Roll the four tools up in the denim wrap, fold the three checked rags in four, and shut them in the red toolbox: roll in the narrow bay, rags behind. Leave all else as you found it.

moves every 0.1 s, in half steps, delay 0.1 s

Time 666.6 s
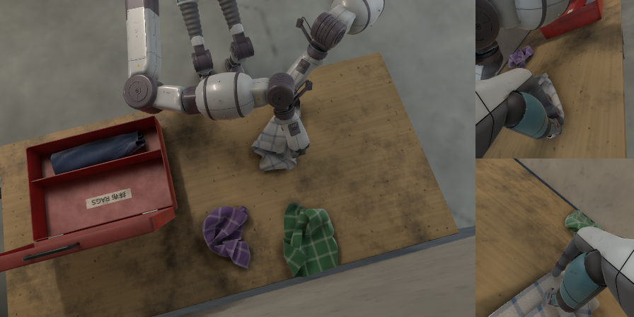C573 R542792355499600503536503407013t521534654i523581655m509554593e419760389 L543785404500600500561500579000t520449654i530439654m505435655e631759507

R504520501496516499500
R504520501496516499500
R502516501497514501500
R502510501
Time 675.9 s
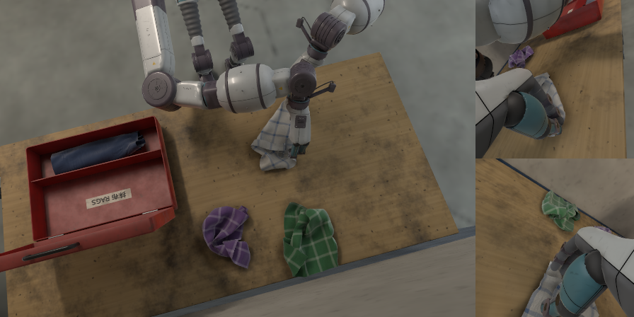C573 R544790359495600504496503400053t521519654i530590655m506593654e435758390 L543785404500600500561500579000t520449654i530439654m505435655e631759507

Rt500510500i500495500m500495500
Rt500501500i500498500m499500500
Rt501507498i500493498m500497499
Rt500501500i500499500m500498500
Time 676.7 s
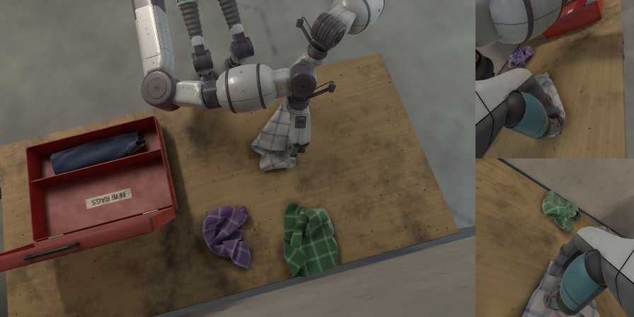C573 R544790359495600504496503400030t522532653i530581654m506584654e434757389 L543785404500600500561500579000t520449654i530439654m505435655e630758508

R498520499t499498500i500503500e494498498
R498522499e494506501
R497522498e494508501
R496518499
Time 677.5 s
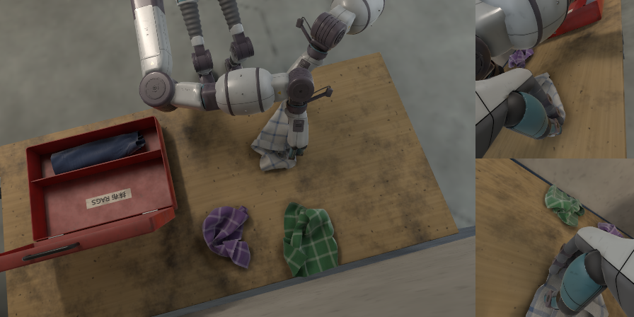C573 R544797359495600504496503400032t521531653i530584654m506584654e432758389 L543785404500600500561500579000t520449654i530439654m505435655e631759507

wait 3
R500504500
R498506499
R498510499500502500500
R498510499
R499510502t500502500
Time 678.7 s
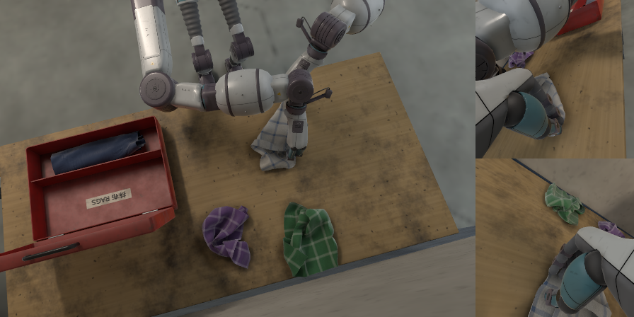C573 R543799358495600503495503400027t522535653i530582654m506583654e432759389 L543785404500600500561500579000t520449654i530439654m505435655e631759507

Ri500498500m500498500
hold
Rt500502500i500498500m500499500
Rt500499500i500499500
Rt500498501i500500501
Ri500501501
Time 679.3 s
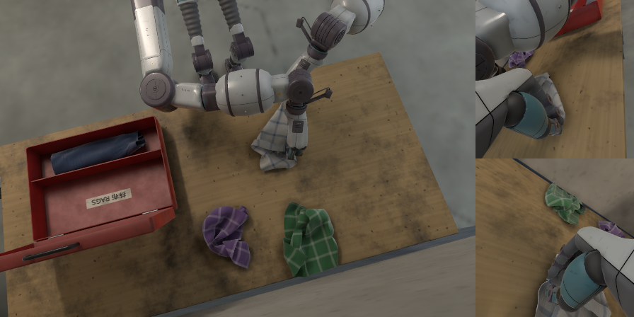C573 R543799358495600504495503400019t522540652i530578653m506580654e432759389 L543785404500600500561500579000t520449654i530439654m505435655e631759507

Rt500498501i500501501
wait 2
Rm500499501
R500502500
R500504500
hold
R500504500
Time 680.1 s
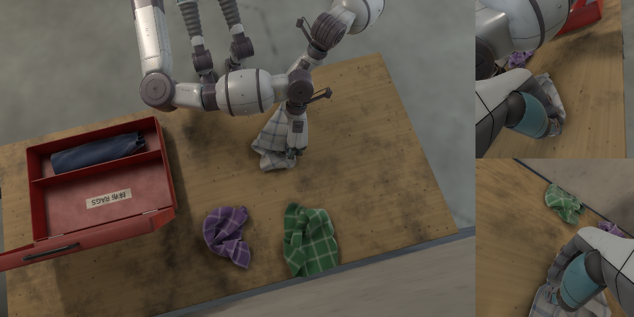C573 R543799358495600503495503400021t522537653i530578654m506579655e432759389 L543785404500600500561500579000t520449654i530439654m505435655e631759507

hold
R500506500
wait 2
Rt500503500i500499500m500499500
Rt501512497i500493498m500495498
R501504503t502523493i500486496m500492497
R499504504t503528489i500482494m500490496
R499504504m500492497
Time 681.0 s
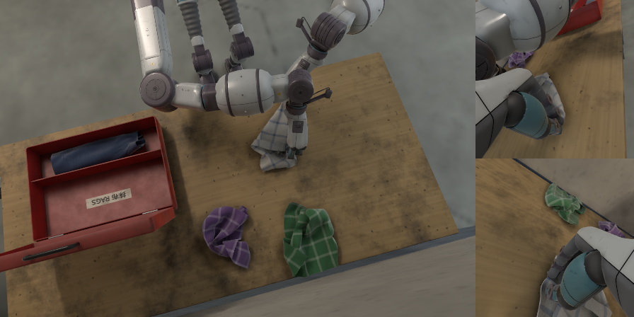C573 R543799359495600503495503400005t523547651i530572652m506575653e432759390 L543785404500600500561500579000t520449654i530439654m505435655e631759507

Rt502514494i500489496m500494498
R501502503
Rt502514495i499487496m500497500
R501504503t502515494i499487495
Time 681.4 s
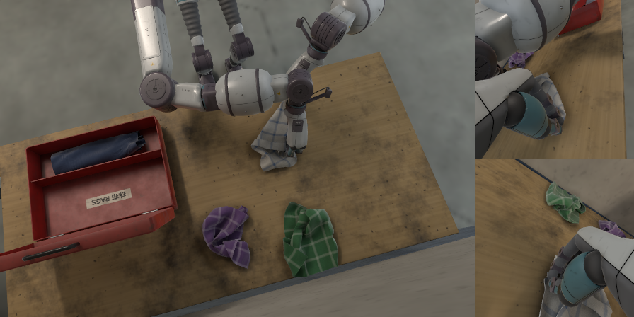C573 R543799359495600504495503400000t522556648i530568652m506567650e432760390 L543785404500600500561500579000t520449654i530439654m505435655e631759507

Ri499486495m500497500
Rt503516493i499485494m500497499
R501504503m500497499
Rt503517493m500497499
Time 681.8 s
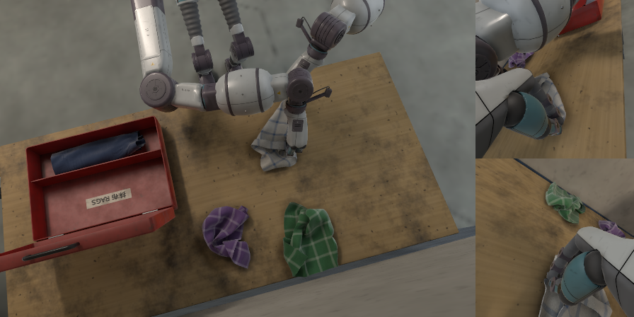C573 R543799360495600503495503400000t522556648i530568653m506565651e432760390 L543785404500600500561500579000t520449654i530439654m505435655e631759507

R501506503i499484494
hold
R499504502t503518492m500497499
Ri500483493
hold
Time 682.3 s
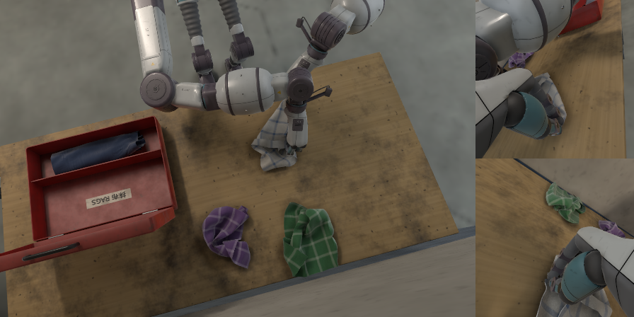C573 R544799360495600503495503400000t521556649i528568653m506563650e432760390 L543785404500600500561500579000t520449654i530439654m505435655e631759507

Rt504519492
hold
Ri501482493
Rm501497500
Rm501497499
Rt503520491m501496499
hold
Ri498482493
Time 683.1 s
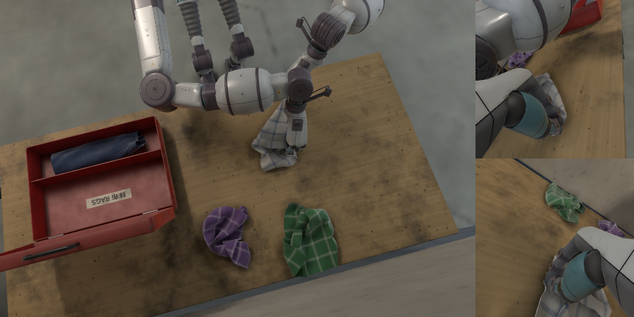C573 R543799360495600503495503400000t522556650i531567654m507562651e432760390 L543785404500600500561500579000t520449654i530439654m505435655e630759507

hold
R501500498i497482492m500496498
R503500499t503521490i497482492
R506498499
R507486497
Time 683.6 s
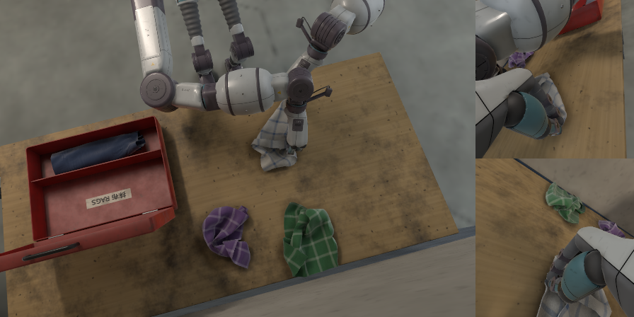C573 R544799360495600504495503400000t522556650i531567654m506561651e433759390 L543785404500600500561500579000t520449654i530439654m505435655e631759507

R511474495
R513464495e512474496
R515462496e512458494
R513462495e508442491
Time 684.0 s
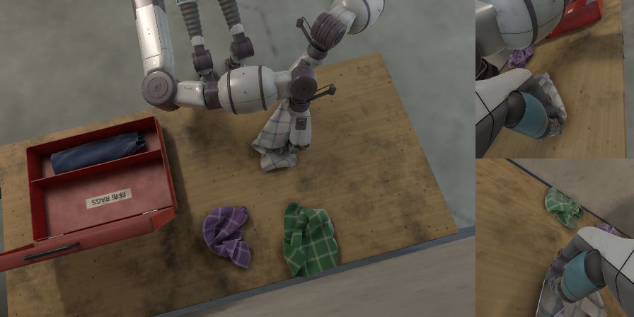C573 R546794359495600504495503400000t522557650i532567654m506561651e435757389 L543785404500600500561500579000t520449654i530439654m505435655e631759507

R511466495e506440492
R507476497e505450493
R506486499e501468496
Re501486498
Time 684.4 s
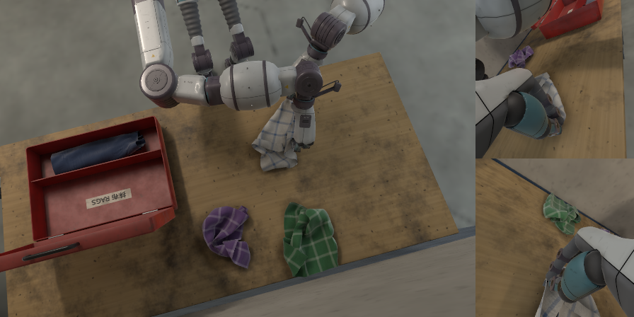C573 R548788358495600504495503400000t522557650i532567654m506561651e436746388 L543785404500600500561500579000t520449654i530439654m505435655e631759507

hold
hold
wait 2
R498492496501496498500 L498494499498504499500
R493482493501492496500 L496484495497508498500
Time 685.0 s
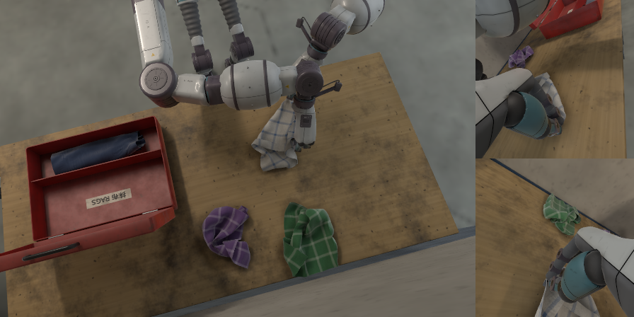C573 R548787358495600504495503400000t522557650i532567654m506561651e436744388 L543785404500600500561500579000t520449654i530439654m505435655e631759507

R487464486500486493500 L491468489495514497500
R482450480500480490500 L486456485493520493500
R477436474499474487500e435476492 L483444483490526490500
R473428472500468486500e430474493 L482436480490530490500
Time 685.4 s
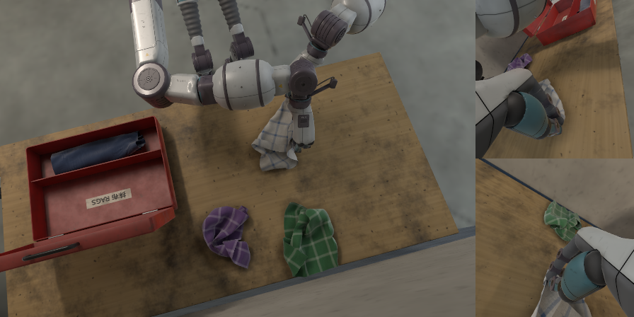C573 R546779355499600503507503400000t522557650i532567654m507560651e427741386 L541778401503600495570501572000t520449654i530439654m505435655e629757501

R473422469501466484500e430480496 L483430479490532490500
R474424470501468484500e433486498 L480430479488532489500
R473426469501468484500e440488500 L480432479488532489500
R473426469503468485500e446488501 L480432479488530492500
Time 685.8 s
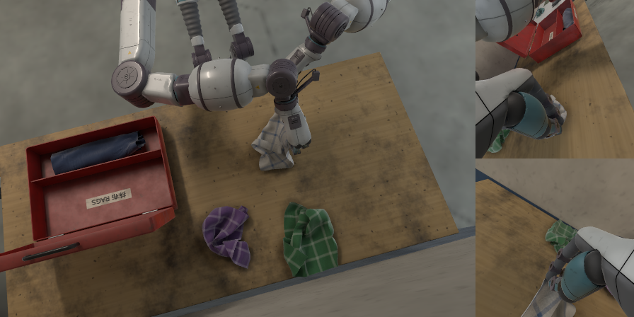C573 R541764349509600505530502405000t522557650i532567654m507560651e414737385 L537764397508599485584501554000t520449654i530439654m505435655e626752491

R470424470505470486500m500498499e453484501 L480430479489528495500
R470426470506472487500e463482501 L479428481489524495500
R469428471507474490500 L479430481489522495500
R480454479505482493500 L486452485492514497500
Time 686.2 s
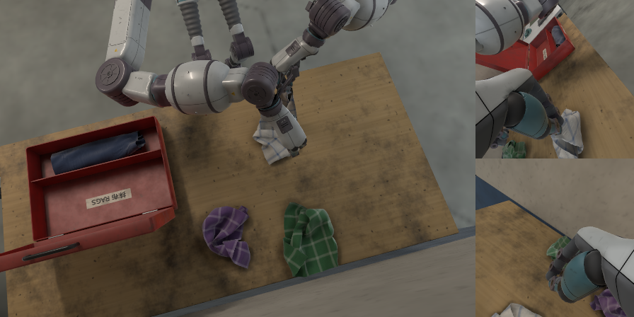C573 R536751344515598509547501412000t522557650i532567654m506560651e407734386 L534752393509597477592501539000t520449654i530439654m505435655e624749484

R493482493
hold
Rt502520491i497482492
R500500500t501513494i498487494m500501500
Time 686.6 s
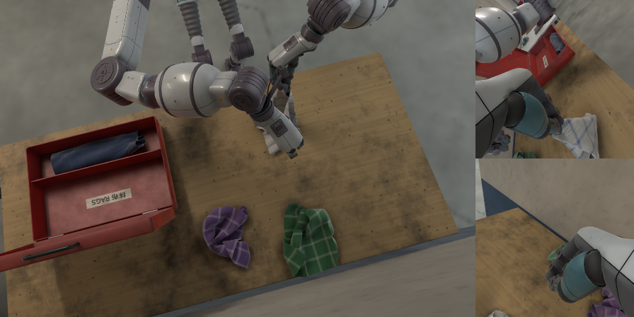C573 R533745342517598513554501416000t522557650i532567654m506560651e405733386 L532745391508596473594501533000t520449654i530439654m505435655e622746480

Rt500506497i499492497m499503502
Rt499499500i500496499m499505503
Rt499492502i499500501m499507504
Ri499500500m499506503
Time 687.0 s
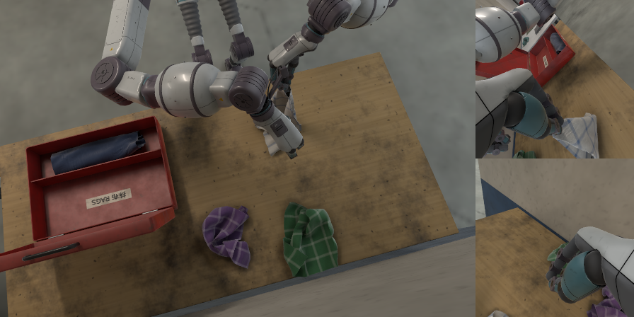C573 R533744342517598513554501416000t522556650i532568654m506561652e405733386 L532745391508596473594501533000t520449654i530439654m505435655e622746480

Rt499495501
Rt501506498i500495498m500498499
Rt502519493i499487495m501493497
Rt504527488i499482492m501491495
